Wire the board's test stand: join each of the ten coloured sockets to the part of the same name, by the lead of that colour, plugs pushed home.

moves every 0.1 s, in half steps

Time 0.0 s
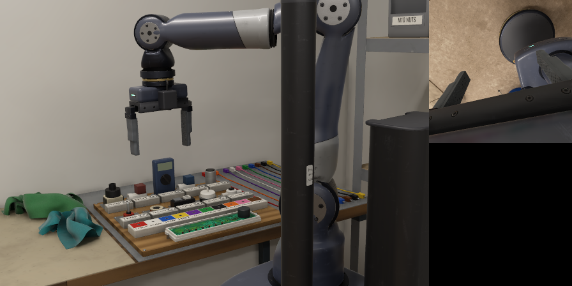C512 R470559502500600500581499558110e554491487

R501500501
B502497500
B507488500
B513476500
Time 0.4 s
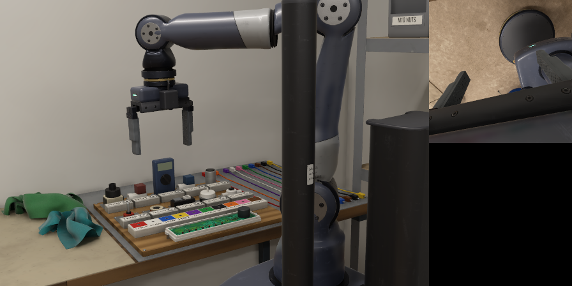C512 R471559505501600501581499558110e555491489

B520465500
B525456500
B528450500
B530447500
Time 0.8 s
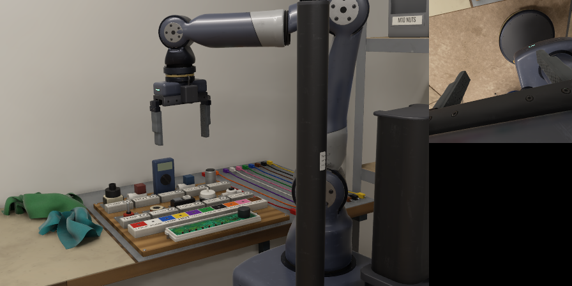C512 R481559526501600500581499558110e563491507

B531446500
B529448500
B527452500
B522460500
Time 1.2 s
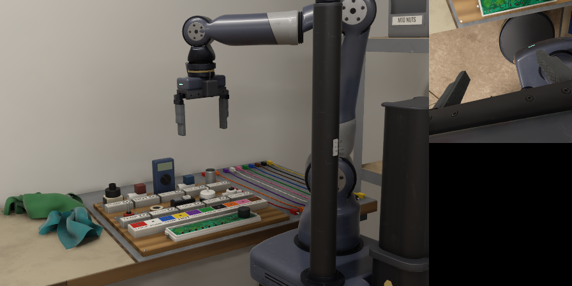C512 R491559547501600500581499558110e574491531

B517470500
B510482500
hold
hold
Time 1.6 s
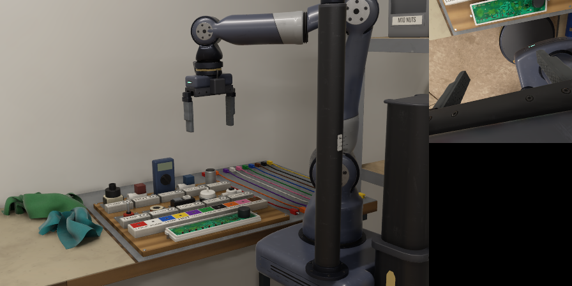C512 R495559556500600500581500558110e578491540

hold
hold
hold
R501500501
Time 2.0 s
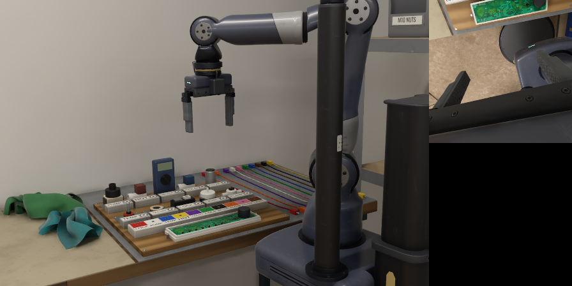C512 R495559555501600500581499558110e578491540

R501510501e500510500
R501524501e500526500
R501538501e500538500
R501550501e500542500
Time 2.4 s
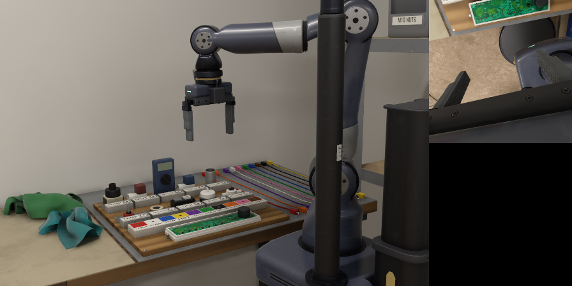C512 R495564556501600500581499558110e578496540

R500552500e500542500
R500548500e500542500
R501538501e500542500
R501540501e500542500
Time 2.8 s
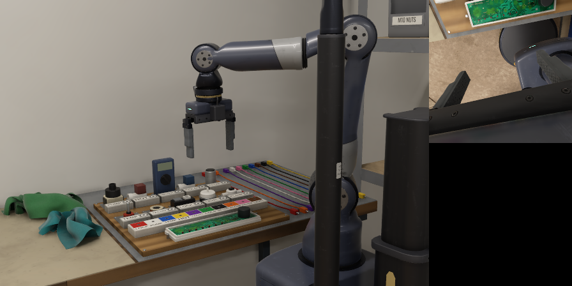C512 R495575556501600500581499558110e578505540

R501538501e500542500
R501538501e500542500
R501532501e503542500
R500516500e503530500
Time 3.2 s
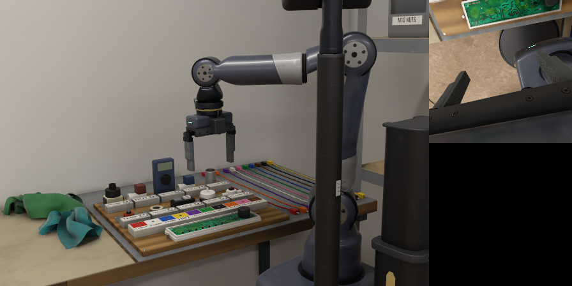C512 R495583556501600500581499558110e578514540

hold
R503500500
hold
hold
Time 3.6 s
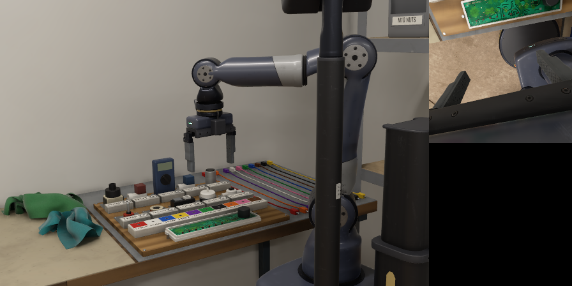C512 R495583555501600500581499558110e578516540

R501498504
R500492517497506503500
R499486535496514507500
R497490565494526511500
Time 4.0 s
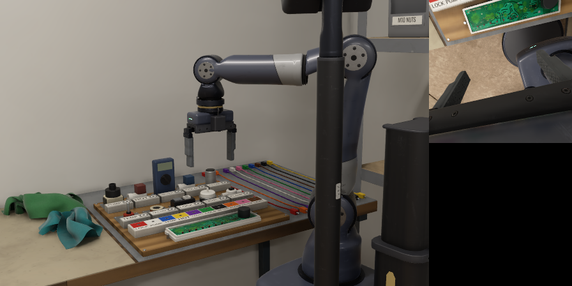C512 R494581561497600498585504552110e578516539

R496502592492534514500
R496512603489540517500
R496514603487544518460
R496514603487546521460
